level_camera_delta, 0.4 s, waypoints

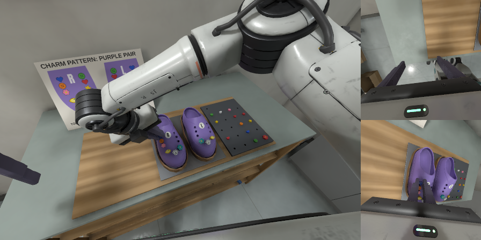R -78 400 275, 30 87 38, 85 -43 31, 13. L -390 313 78, 0 100 0, 94 0 34, 110. Base. Head -7 49. Camera 1335, 0 76 65, 100 0 0

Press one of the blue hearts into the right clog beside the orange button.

R498495498499500500491 L500500501500500500500 B500500500 E500500
